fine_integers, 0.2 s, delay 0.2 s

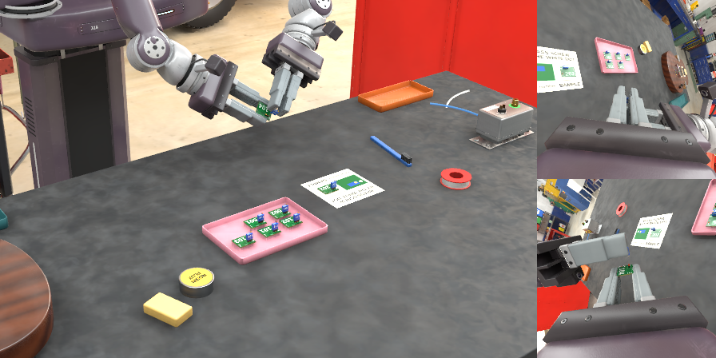R 551 0 973, 46 71 -54, 45 -70 -55, 24. L 593 9 999, 45 -70 -55, -43 -71 56, 9. Camera 1608 -882 1585, -67 57 -48, 64 77 2
55068,-12,97334,-22315,-3241,-8140,2391,59257,880,99934,22453,-3058,7933,896

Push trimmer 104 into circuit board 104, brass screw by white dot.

55061,-21,97324,-22319,-3245,-8137,1426,58554,898,99642,22449,-3051,7935,0
